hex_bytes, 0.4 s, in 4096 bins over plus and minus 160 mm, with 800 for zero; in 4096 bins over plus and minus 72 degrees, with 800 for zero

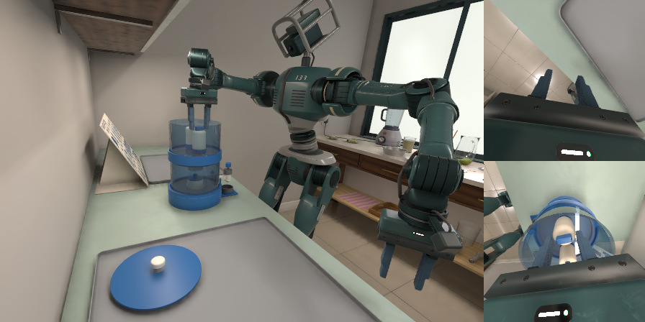R -138 118 792, -1 100 0, -82 0 -58, 43. L 327 324 371, -1 100 0, -88 -1 47, 46. Base. Camera 407, 2 28 96, 100 -6 0

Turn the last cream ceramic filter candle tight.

7FD8018058007FF7F7FD8800800800800800800941800800800
